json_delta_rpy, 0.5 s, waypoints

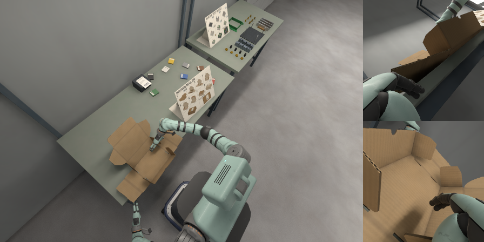R 522 -113 823, 1 0 -100, -1 100 0, 81, tips 13 -27 94, 17 104 95, 4 104 96. L 359 278 722, 60 -47 -64, -50 40 -77, 80, tips 13 7 104, 18 -85 106, 4 -86 105. Base. Camera 203 233 2045, 22 -44 -87, -78 -61 11

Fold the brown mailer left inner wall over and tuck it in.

{"right": {"position": {"x": 25.1, "y": 2.2, "z": -17.4}, "rotation": {"roll": -0.5, "pitch": 6.9, "yaw": 1.3}, "thumb": {"thumb_x": 0.0, "thumb_y": 0.6, "thumb_z": 0.2}, "index": {"index_x": 0.0, "index_y": -0.4, "index_z": 0.4}, "middle": {"middle_x": 0.0, "middle_y": -0.4, "middle_z": 0.3}}, "left": {"position": {"x": 0.0, "y": 0.2, "z": -0.1}, "rotation": {"roll": -0.1, "pitch": 0.0, "yaw": 0.0}, "thumb": {"thumb_x": 0.0, "thumb_y": 0.2, "thumb_z": 0.4}, "index": {"index_x": 0.1, "index_y": 0.4, "index_z": -0.4}, "middle": {"middle_x": 0.3, "middle_y": -0.8, "middle_z": 0.0}}, "base": {"forward": -0.2, "left": 0.4, "turn_left": -0.1}}
